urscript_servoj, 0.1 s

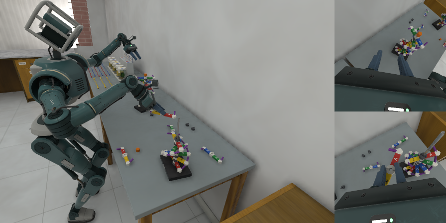R joints 77 70 -63 111 -118 70 42, 556 -340 1028, 72 1 -69, 1 -100 0, 24. L joints 60 75 -20 92 -77 89 -23, 479 413 1131, 55 -46 -70, -64 -77 0, 44. Torso joints 337. Base. Camera 412 -1098 1429, 19 87 -46, 98 -20 4
servoj([1.3468, 1.2179, -1.1025, 1.9380, -2.0653, 1.2149, 0.7246]) # right
rq_move(199) # right
servoj([1.0429, 1.3121, -0.3543, 1.6106, -1.3371, 1.5474, -0.3933]) # left
rq_move(152) # left
set_torso([0.337])
set_base([0.000, 0.000, 0.0000])

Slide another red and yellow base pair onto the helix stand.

servoj([1.4253, 1.1785, -1.0655, 1.8002, -2.0664, 1.3294, 0.7111]) # right
rq_move(221) # right
